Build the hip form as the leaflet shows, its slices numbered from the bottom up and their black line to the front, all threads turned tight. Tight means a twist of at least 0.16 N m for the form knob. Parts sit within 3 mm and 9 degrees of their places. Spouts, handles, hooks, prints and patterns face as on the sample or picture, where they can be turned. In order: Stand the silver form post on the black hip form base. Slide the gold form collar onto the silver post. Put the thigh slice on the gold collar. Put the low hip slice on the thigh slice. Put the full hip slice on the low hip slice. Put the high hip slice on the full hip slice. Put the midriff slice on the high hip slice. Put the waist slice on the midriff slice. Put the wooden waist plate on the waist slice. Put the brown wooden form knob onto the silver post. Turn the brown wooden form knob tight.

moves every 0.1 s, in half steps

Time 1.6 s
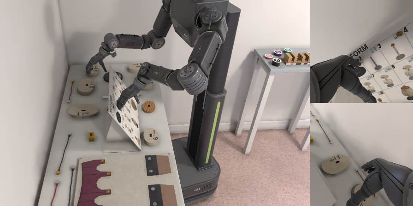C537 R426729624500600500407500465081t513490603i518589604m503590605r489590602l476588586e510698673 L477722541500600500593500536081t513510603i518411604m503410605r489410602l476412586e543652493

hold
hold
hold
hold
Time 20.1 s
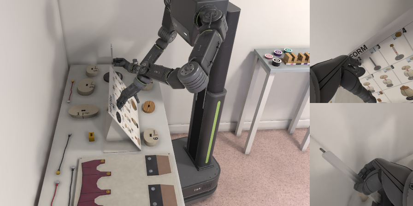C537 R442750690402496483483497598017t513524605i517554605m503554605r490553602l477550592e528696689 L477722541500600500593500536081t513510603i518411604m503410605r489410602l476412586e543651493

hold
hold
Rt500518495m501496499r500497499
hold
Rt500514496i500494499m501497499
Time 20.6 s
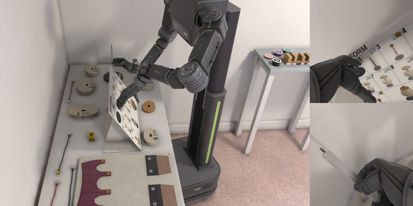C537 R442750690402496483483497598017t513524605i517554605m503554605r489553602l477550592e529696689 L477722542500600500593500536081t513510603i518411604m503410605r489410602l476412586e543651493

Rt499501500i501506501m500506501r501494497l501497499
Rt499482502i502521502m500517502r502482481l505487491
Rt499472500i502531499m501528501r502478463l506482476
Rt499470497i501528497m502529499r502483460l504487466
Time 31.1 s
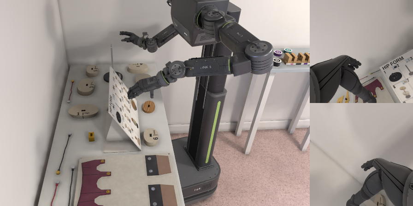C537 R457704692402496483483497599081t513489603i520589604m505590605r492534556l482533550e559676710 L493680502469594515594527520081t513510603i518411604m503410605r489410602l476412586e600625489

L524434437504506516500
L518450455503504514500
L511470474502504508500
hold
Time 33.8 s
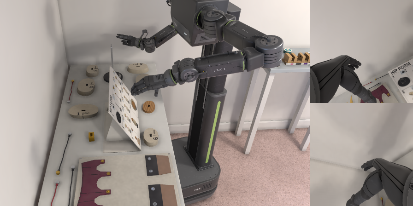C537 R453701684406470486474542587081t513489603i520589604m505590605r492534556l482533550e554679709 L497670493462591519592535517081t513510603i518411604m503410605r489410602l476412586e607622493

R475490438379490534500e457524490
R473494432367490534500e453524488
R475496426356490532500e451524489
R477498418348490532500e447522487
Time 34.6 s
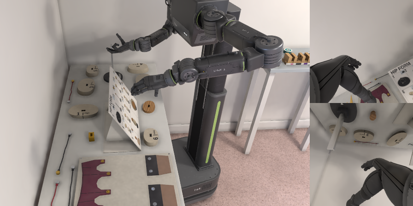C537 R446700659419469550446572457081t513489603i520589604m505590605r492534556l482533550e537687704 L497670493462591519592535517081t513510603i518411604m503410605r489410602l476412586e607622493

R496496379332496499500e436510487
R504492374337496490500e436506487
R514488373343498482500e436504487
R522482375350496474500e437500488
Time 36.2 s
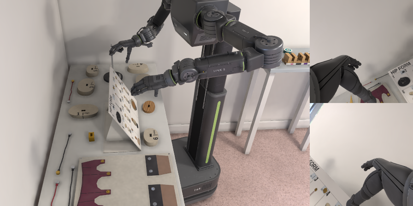C537 R462690598456579458424442470081t513489603i520589604m505590605r492534556l482533550e508687697 L497670493462591519592535517081t513510603i518411604m503410605r489410602l476412586e607622493

hold
hold
hold
hold
hold
hold
R502498504
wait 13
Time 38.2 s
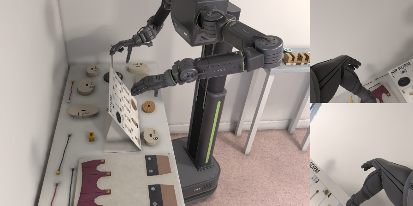C537 R462690597457579456423443471081t513489603i520589604m505590605r492534556l482533550e508687697 L497670493462591519592535517081t513510603i518411604m503410605r489410602l476412586e607622493

B500501498
B501504492
B503509481
R502500501 B505514470
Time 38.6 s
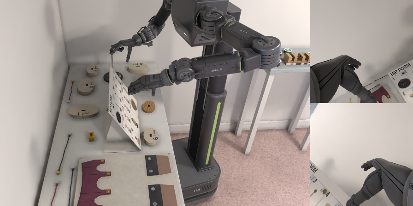C537 R462690599456579457423442473081t513489603i520589604m505590605r492534556l482533550e510687697 L494670493463591520593535515081t513510603i518411604m503410605r489410602l476412586e604622490

B507518460
B508523451
B510527443
B511530436
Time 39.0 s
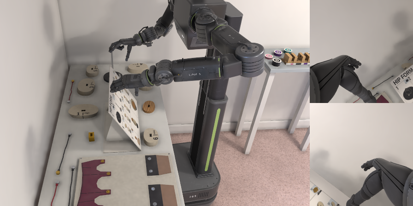C537 R460690604450579465419442486081t513489603i520589604m505590605r492534556l482533550e522687694 L475670495467591526594535500081t513510603i518411604m503410605r489410602l476412586e586622476

B513532429
B514535424
B515536421
B515537419
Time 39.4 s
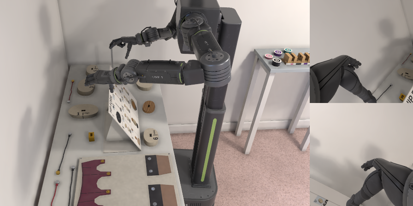C537 R460690613443579477418442504081t513489603i520589604m505590605r492534556l482533550e539687687 L449670503473591533591535479081t513510603i518411604m503410605r489410602l476412586e554622460

B515537418
B514537419
B514536421
B514534425
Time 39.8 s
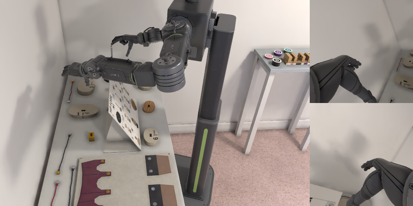C537 R461690622439579492422442524081t513489603i520589604m505590605r492534556l482533550e556687675 L425670518482591538584535458081t513510603i518411604m503410605r489410602l476412586e516622451

B513532430
B511529437
B509526444
B508522452
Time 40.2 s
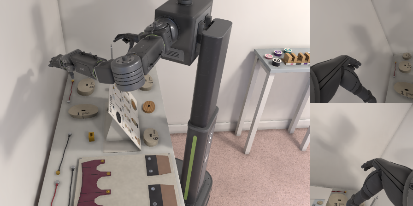C537 R463690628439579503427443537081t513489603i520589604m505590605r492534556l482533550e567687663 L408670532489591541575534443081t513510603i518411604m503410605r489410602l476412586e485622451

B506518461
B505513472
B503508483
B501504493
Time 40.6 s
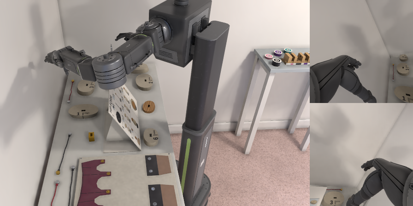C537 R464690631439579507430443543081t513489603i520589604m505590605r492534556l482533550e571687656 L403670539492591541570534438081t513510603i518411604m503410605r489410602l476412586e471622452

hold
hold
hold
hold
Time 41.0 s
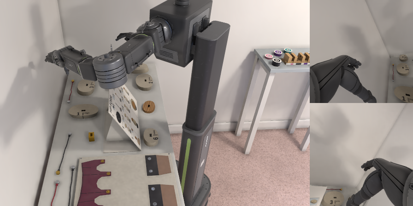C537 R465690631439579507430442543081t513489603i520589604m505590605r492534556l482533550e571687656 L403670539492591541570535438081t513510603i518411604m503410605r489410602l476412586e471622452

hold
hold
R504508500e500508500 L504506500e500508500
R504522500e500522500 L504520500e500522500
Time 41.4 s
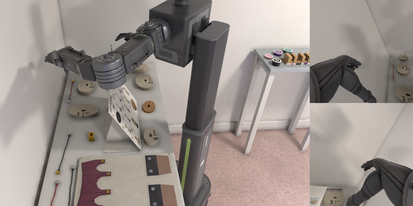C537 R464690631439579507430443543081t513489603i520589604m505590605r492534556l482533550e571687656 L403671539492591541570535438081t513510603i518411604m503410605r489410602l476412586e471622452

R504540500e502538499 L504538500e500538500
R503554501e503550497 L503554501e498550501
R503562501e503554497 L503562501e498554501
R503562501e503556497 L503562501e498556501
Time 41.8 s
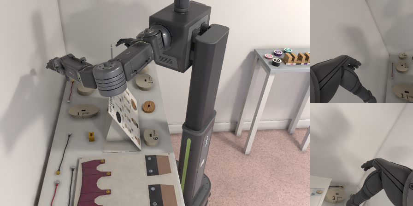C537 R464700631439579507430443543081t513489603i520589604m505590605r492534556l482533550e572694655 L403680539492591541570535438081t513510603i518411604m503410605r489410602l476412586e470629452

R504558499e502556499 L504556500e500554500
R504552500e500556500 L504552500e500554500
R504552500e498556501 L504552500e500556500
R503556501e500556500 L502556499e500558500
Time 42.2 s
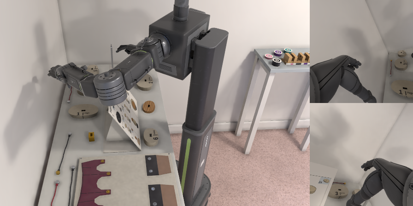C537 R465709631439579507430443543081t513489603i520589604m505590605r492534556l482533550e572704655 L403689539492591541570535438081t513510603i518411604m503410605r489410602l476412586e470638452

R502554499e498554501 L502554499e500556500
R502552499e500554500 L503552501e500554500
R503548501e498552501 L503546501e502552499
R503538501e495552504 L504536500e504552499
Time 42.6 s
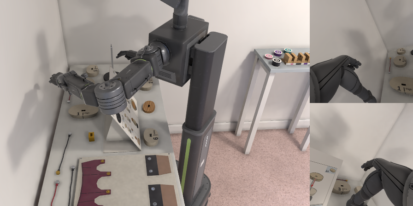C537 R464718631439579507430443543081t513489603i520589604m505590605r492534556l482533550e572713655 L403698539492591541570535438081t513510603i518411604m503410605r489410602l476412586e470647452

hold
hold
L503500501
hold
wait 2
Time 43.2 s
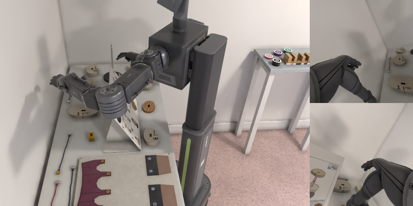C537 R464720631439579507430443543081t513489603i520589604m505590605r492534556l482533550e571717656 L403700539492591541570535438081t513510603i518411604m503410605r489410602l476412586e471652452

hold
Lr500502500
Li501500500m501500500r500521501l501508504
Li502500500r501546487l503534504
Lm502500500r502551465l506553486
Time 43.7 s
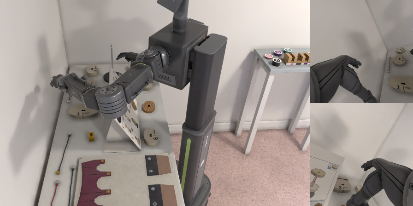C537 R464720631439579507430443543081t513489603i520589604m505590605r492534556l482533550e571717656 L403700539492591541570535438081t513510603i519411604m504410605r490444598l478434592e471652452

Lr502534454l505544465
Lr501512467l503522463
Lr501502488l500503478
Lr500500498l500500491
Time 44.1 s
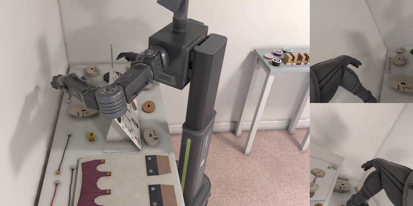C537 R464720631439579507430443543081t513489603i520589604m505590605r492534556l482533550e571717656 L403700539492591541570535438081t513511603i520411604m505410605r492467558l482468553e471652452

Lr500500498
Lt500499500i500503501m500501500l500500497
L508514499499506498500t500494501i500509501m500507500
L517536500497512493500t500489501i500514501m500512500
L528566500495522487500t500485501i500512500m500512500
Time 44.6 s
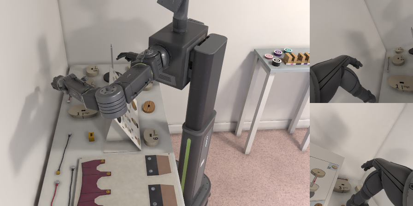C537 R464720631439579507430443543081t513489603i520589604m505590605r492534556l482533550e571717656 L404702539494591541569533436074t513505604i520420606m505417605r492467556l482467550e470652452

L537590501491530482500t500488500i500509500m500512500
L540606499490536480500t500493500i500502500m500503500r500500499
L545614500490538478500m500501500
L545616500490540478500t500496500i500501500m500501500
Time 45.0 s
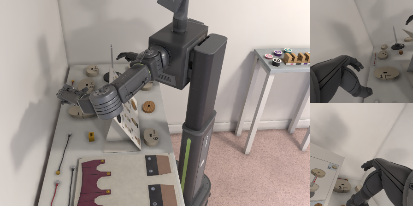C537 R464720631439579507430443543081t513489603i520589604m505590605r492534556l482533550e571717656 L410719539512593536559523423055t513494604i520427606m505425605r492467555l482467550e465655455

L545616500490540478500t500486499i500507500m500507499r500499499l501500499
L545616500490540478500t500499500i500502500m500503500r500499500l501500500
L546616502490540478500t500503500
L546618502490540478500r500500501l500500501
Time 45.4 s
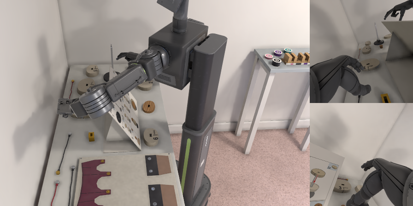C537 R464720631439579507430443543081t513489603i520589604m505590605r492534556l482533550e571717656 L418739539531592526542511410047t513489604i520430606m505429605r492466555l482467549e454660462

L546618502490538478500
L541614501490536480500
L537608501492530484500
L529592502494522490500
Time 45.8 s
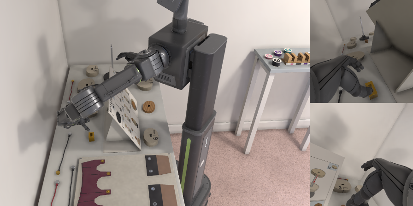C537 R464720631439579507430443543081t513489603i520589604m505590605r492534556l482533550e571717656 L425758538546588513523502403051t513492604i520429606m505429605r492466556l482467550e445669472

L518574502495512493500e486556537
L511548500
hold
hold
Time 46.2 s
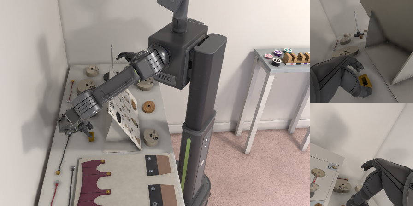C537 R464720631439579507430443543081t513489603i520589604m505590605r492534556l482533550e571717656 L427768538550586509518500402051t513492604i520429606m505429605r492466556l482467550e443676477

hold
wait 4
L500496500
hold
hold
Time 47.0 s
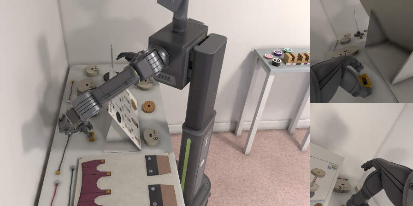C537 R464720631439579507430443543081t513489603i520589604m505590605r492534556l482533550e571717656 L427768538549587509518500402051t513492604i520429606m505429605r492466556l482467550e443676477

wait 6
L503500501
L504504500500502500500
L504508500
L504510499e504512500
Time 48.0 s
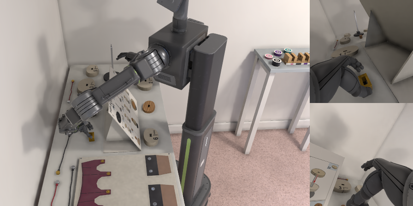C537 R464720631439579507430443543081t513489603i520589604m505590605r492534556l482533550e571717656 L427769538549587508517500401051t513492604i520429606m505429605r492466556l482467550e443677478

L502512499e506514500
L502512499e506518500
L503512501
L503512501
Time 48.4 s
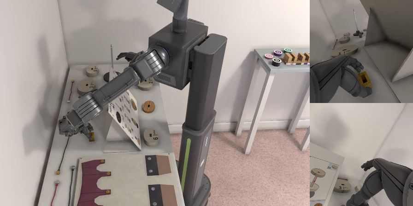C537 R464720631439579507430443543081t513489603i520589604m505590605r492534556l482533550e571717656 L427771538549587508517500401051t513492604i520429606m505429605r492466556l482467550e444679478

L503512501
L502512499
L502512499e507516502
L503510501e509518501
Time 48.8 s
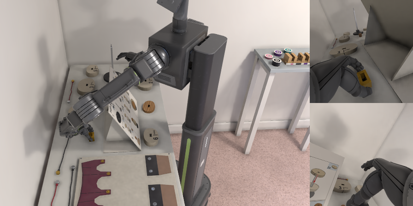C537 R464720631439579507430443543081t513489603i520589604m505590605r492534556l482533550e571717656 L427773538549587508517500401051t513492604i520429606m505429605r492466556l482467550e444681478

L503512501
L503510501
L502510499
L502506499
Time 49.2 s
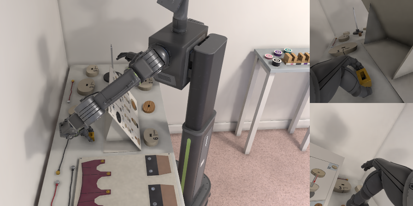C537 R464720631439579507430443543081t513489603i520589604m505590605r492534556l482533550e571717656 L428775538549587508517500401051t513492604i520429606m505429605r492466556l482467550e445684479

hold
hold
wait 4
Lt500495500i500503500m500504500
Lt500494500i500505500m500505500
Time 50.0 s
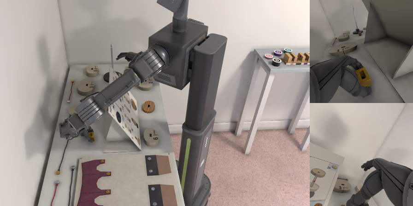C537 R464720631439579507430443543081t513489603i520589604m505590605r492534556l482533550e571717656 L427775538549587508517500401047t513490604i520430606m505430605r492466556l482467550e445684479

Lm500505500
Lt500495500i500505500m500505500
Lt500496500i500505500m500505500
Lt500496500i500505500m500505500
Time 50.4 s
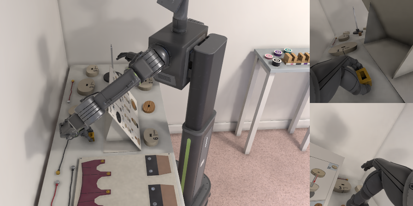C537 R464720631439579507430443543081t513489603i520589604m505590605r492534556l482533550e571717656 L427775538549587508517500401038t513486605i520436606m505436605r492466556l482467550e445684479

Lt500499500i500501500m500501500
Lt500491499i500504499m500503499r500500499l500500499
Lt501483497i499507499m500507498r500500497l501500498
Lt501480495i499509498m500509497
Ll501500498
Lt502480495i499511498m499511497r500500498l500500498
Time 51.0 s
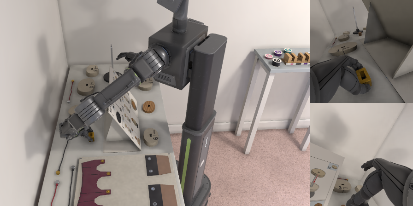C537 R464720631439579507430443543081t513489603i520589604m505590605r492534556l482533550e571717656 L427776538549587508517500401035t513484604i520437605m506437605r492466553l483467548e445684479

Lr500500498
Lr500500498l500500498
hold
Lr500500498l501499498
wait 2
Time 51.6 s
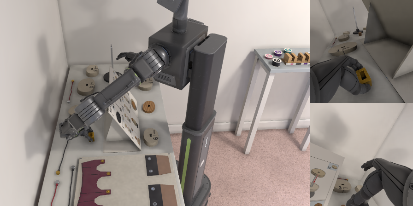C537 R464720631439579507430443543081t513489603i520589604m505590605r492534556l482533550e571717656 L427775538549587508517500401035t513484604i519437605m505437605r492466550l483466545e445684479

L502474499m500510497r500499498l500499499
L503450501
L501424504
L502412510t501480495r499499499l499499499
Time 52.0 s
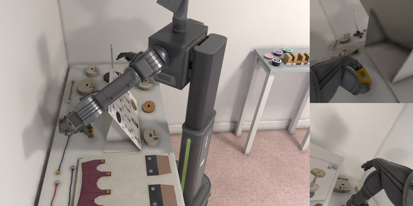C537 R464720631439579507430443543081t513489603i520589604m505590605r492534556l482533550e571717656 L427767538549587508517500401035t513484604i519437605m505437605r492465548l482466544e445680476

L499406537502496499500
L496404563502492499500
R503500501 L496404589502490499500
L494404603500488500500r500499499
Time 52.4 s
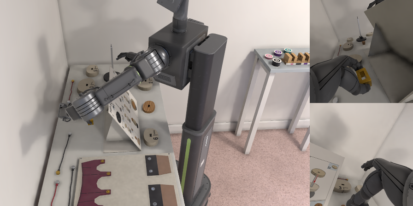C537 R464720631439579507430443543081t513489603i520589604m505590605r492534556l482533550e571717656 L426752549549587511521500402035t513484604i519437605m505437605r491465548l481465543e445673473

L495406611500488500500e473480525
L496406613500488500500e468480534
L496408613502488499500e466480539
L495408611502486499500
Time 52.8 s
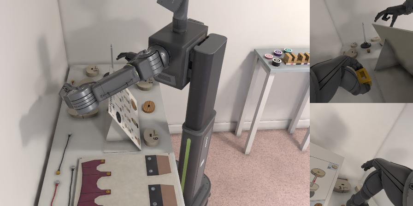C537 R464720631439579507430443543081t513489603i520589604m505590605r492534556l482533550e571717656 L425739565548587513527500404035t513484604i519437605m505437605r491464547l481465543e441670478

L495408611502486499500
L495406611500486500500
L496406613500488500500
L495408611500488500500
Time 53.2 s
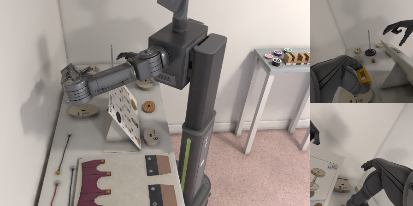C537 R464720631439579507430443543081t513489603i520589604m505590605r492534556l482533550e571717656 L424724584547587517534500406035t513484604i519437605m505437605r491464547l481465543e434666487

L496412607502488499500e462466574
L495418598502488499500
L498432580502490499500
L499446560500492500500
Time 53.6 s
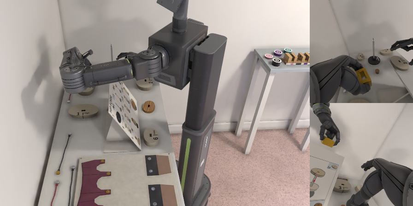C537 R465720631439579507430443543081t513489603i520589604m505590605r492534556l482533550e571717656 L423709602546586520540500408035t513484604i519437605m505437605r491464547l481465543e428661499

L501468536
hold
hold
hold
hold
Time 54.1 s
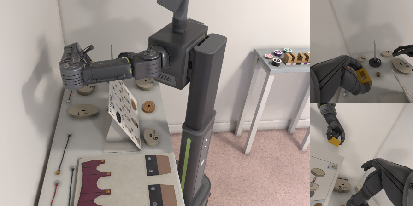C537 R465720631439579507430443543081t513489603i520589604m505590605r492534556l482533550e571717656 L423706606546586521541500409035t513484604i519437605m505437605r491464547l481465543e427659503

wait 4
R502498499
R502490499e498490501 L502488499e500490500
R502474499e498474501 L502474499e500476500
R502456499e498458501 L502456499e500458500
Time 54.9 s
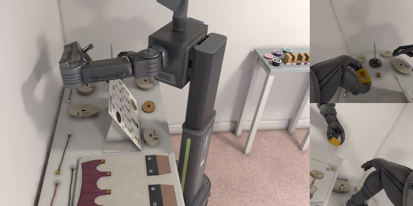C537 R464717631439579507430443543081t513489603i520589604m505590605r492534556l482533550e571716656 L423704606546586521541500409035t513484604i519437605m505437605r491464547l481465543e427658502

R504442499e496448501 L504442499e500448500
R504434499e494446502 L504434499e500444500
R502434499e494446502 L504434499e500444500
R502440499e496446501 L502440499e500444500
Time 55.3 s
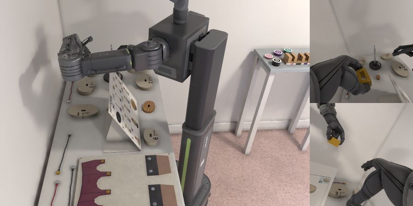C537 R465707631439579507430442543081t513489603i520589604m505590605r492534556l482533550e571707656 L423694605546586521541500409035t513484604i519437605m505437605r491464547l481465543e427649502

R502446499e498446501 L502444499e500446500
R502448499e500446500 L502448499e501448502
R502446499e500446500 L502444499e500446500
R502446499e500446500 L502444499e501446502
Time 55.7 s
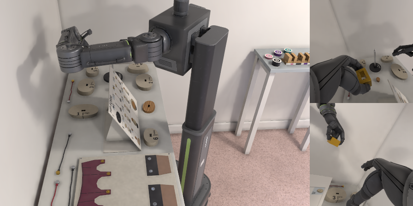C537 R464698631439579507430443543081t513489603i520589604m505590605r492534556l482533550e571698656 L423685605546586521541500409035t513484604i519437605m505437605r491464547l481465543e427640502

R502444499e498446501 L502442499e501446502
R502450499e500446500 L504448499e501448502
R502460499e504448499 L504460500e499454503
hold
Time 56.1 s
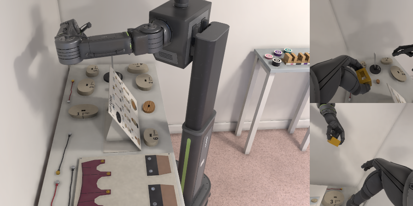C537 R464690631439579507430443543081t513489603i520589604m505590605r492534556l482533550e571689656 L423677605546586521541500409035t513484604i519437605m505437605r491464547l481465543e427631502

L502490499
hold
hold
hold
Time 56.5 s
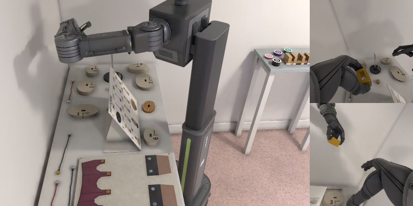C537 R464690631439579507430443543081t513489603i520589604m505590605r492534556l482533550e571687656 L423676605546586521541500409035t513484604i519437605m505437605r491464547l481465543e427630502

hold
hold
B501499499
B505493494
L503498501 B513483485
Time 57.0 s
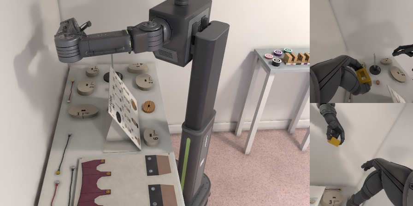C537 R465689633439579508431442543081t513489603i520589604m505590605r492534556l482533550e572687657 L423676608546586521540500409035t513484604i519437605m505437605r491464547l481465543e427629504

B521472475
B528462467
B533455460
B535450456
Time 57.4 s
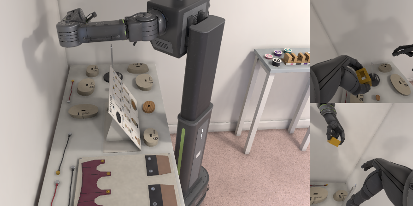C537 R472690663441579514435443551081t513489603i520589604m505590605r492534556l482533550e580687673 L427677642548586515531500405035t513484604i519437605m505437605r491464547l481465543e421629534

B536450456
B535452458
B531457462
B525464468
